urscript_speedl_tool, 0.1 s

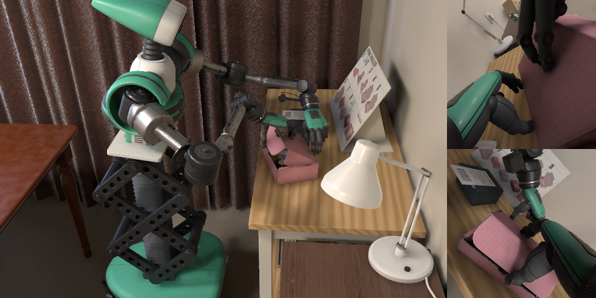R 144 882 1485, 13 99 5, 93 -13 33, 88, tips 16 -4 125, 24 100 126, 7 98 125, -9 40 64, -22 39 57. L 270 939 1519, -2 99 -16, -20 15 97, 68, tips 15 -5 124, 23 -89 126, 6 -88 126, -10 -40 66, -21 -39 60. Base. Camera 1798, -3 52 85, 100 5 0

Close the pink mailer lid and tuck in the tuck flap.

speedl(in_tool([-0.012, 0.044, 0.035, 0.00, 0.00, 0.00]), a=5) # right
rq_move(58) # right
set_thumb([0.000, 0.000, 0.000]) # right
set_index([0.000, 0.000, 0.000]) # right
set_middle([0.000, 0.000, 0.000]) # right
set_ring([0.000, 0.000, 0.000]) # right
set_little([0.000, 0.000, 0.000]) # right
speedl(in_tool([0.000, 0.000, 0.000, 0.00, 0.00, 0.00]), a=5) # left
rq_move(75) # left
set_thumb([0.000, 0.000, 0.000]) # left
set_index([0.000, 0.000, 0.000]) # left
set_middle([0.000, 0.000, 0.000]) # left
set_ring([0.000, 0.000, 0.000]) # left
set_little([0.000, 0.000, 0.000]) # left
set_base([0.000, 0.000, 0.00])
